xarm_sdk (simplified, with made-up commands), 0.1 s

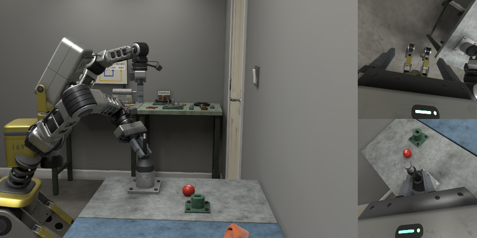R 407 -249 933, 51 -49 -71, -70 -71 -1, 26. L 401 89 1089, 0 0 -100, 0 -100 0, 110. Base. Camera 360 -1568 1294, 12 98 -18, 99 -12 1
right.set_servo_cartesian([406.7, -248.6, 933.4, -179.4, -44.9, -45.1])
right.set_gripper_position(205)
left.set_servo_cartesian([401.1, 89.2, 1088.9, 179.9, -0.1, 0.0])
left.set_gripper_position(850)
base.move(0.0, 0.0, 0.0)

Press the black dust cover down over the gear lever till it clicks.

right.set_servo_cartesian([406.8, -248.7, 919.5, -179.8, -43.9, -44.6])
right.set_gripper_position(1)
left.set_servo_cartesian([402.3, 88.8, 1088.2, 179.9, 0.0, 0.0])
base.move(-0.2, 0.0, 0.0)
